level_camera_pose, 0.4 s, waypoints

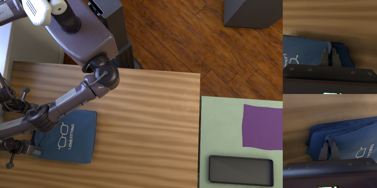R -542 1187 66, 33 93 -17, 94 -34 -7, 7. L -555 1190 -151, 32 90 -30, -93 35 7, 8. Base. Camera 2074, 1 99 14, 100 -1 0
R364797267533593483594466493007 L361798212532590470407535507008 B500500500

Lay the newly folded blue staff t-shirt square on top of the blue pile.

R364797266532593483594467493047 L360798212530590470406534506048
